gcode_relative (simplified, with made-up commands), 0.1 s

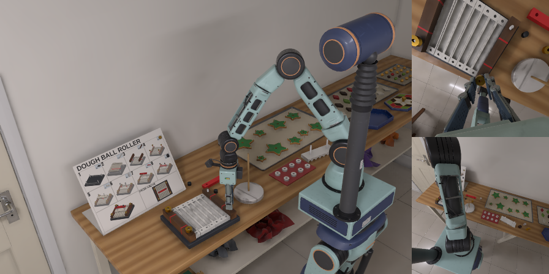R 338 285 99, 1 1 -100, 65 -76 0, 24. Base. Camera -659 1147 1210, 68 -52 -52, -64 -77 -6

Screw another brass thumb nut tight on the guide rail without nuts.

G91 G1 X1.1 Y-0.3 Z-1.2 A-0.2 B0.2 C0.0 S12.8
